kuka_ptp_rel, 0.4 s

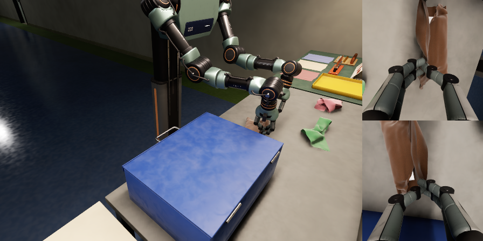R joints 33 -10 61 7 -94 -5, 581 -84 910, -4 27 -96, 98 19 1, 0, tips 0 -1 145, 12 -2 145, -12 7 148. L joints 29 -13 66 7 -99 20, 551 63 916, -10 -30 -95, -97 -20 17, 0, tips 0 6 146, 12 -3 147, -12 -3 148. Torso joints 849. Base. Camera 818 -921 1458, -55 64 -54, 75 66 0

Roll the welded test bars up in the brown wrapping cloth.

R: PTP_REL {A1 2.62, A2 0.42, A3 -5.29, A4 0.62, A5 2.14, A6 0.01}
L: PTP_REL {A1 2.38, A2 0.67, A3 -4.72, A4 0.92, A5 1.83, A6 0.06}
SET_base({forward -61.2, left -3.2, turn_left -0.08})
